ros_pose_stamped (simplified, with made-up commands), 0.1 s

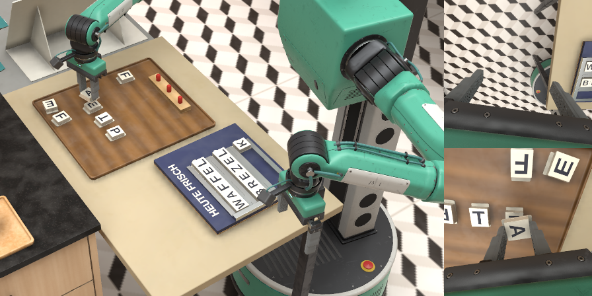R 675 -262 67, 1 0 -100, 47 -88 0, 37. L 453 530 252, -1 0 -100, 0 -100 0, 110. Base. Camera 1032 1350 1421, -32 -65 -69, -91 40 4
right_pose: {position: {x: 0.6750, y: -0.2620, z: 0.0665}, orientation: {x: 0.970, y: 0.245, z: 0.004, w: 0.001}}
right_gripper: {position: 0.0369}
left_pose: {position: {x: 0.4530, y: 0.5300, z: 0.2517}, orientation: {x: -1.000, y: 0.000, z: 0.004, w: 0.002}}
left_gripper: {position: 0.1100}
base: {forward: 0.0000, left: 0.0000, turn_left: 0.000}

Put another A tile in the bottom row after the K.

right_pose: {position: {x: 0.6250, y: -0.2177, z: 0.0668}, orientation: {x: 0.940, y: 0.340, z: 0.000, w: -0.002}}
right_gripper: {position: 0.0280}
left_pose: {position: {x: 0.4530, y: 0.5301, z: 0.2517}, orientation: {x: -1.000, y: 0.000, z: 0.004, w: 0.002}}
base: {forward: 0.0000, left: 0.0001, turn_left: 0.000}
